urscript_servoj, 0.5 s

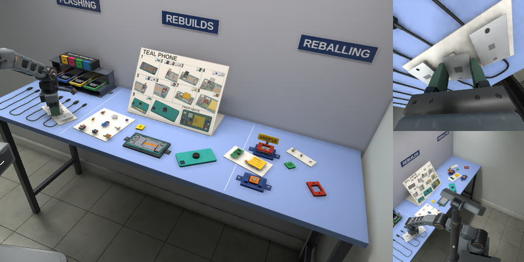R joints -85 68 59 0 53 55, 115 590 24, 0 -1 -100, 50 -86 1, 47. Torso joints 558. Base. Camera 866 -532 790, -5 81 -58, 99 10 6
servoj([-1.4783, 1.1879, 1.0280, -0.0036, 0.9321, 0.9529])
rq_move(127)
set_torso([0.558])
set_base([0.000, 0.000, 0.0000])

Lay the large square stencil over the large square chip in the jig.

servoj([-1.4785, 1.1589, 1.0458, -0.0038, 0.9438, 0.9533])
rq_move(138)
set_base([0.000, 0.000, -0.0001])
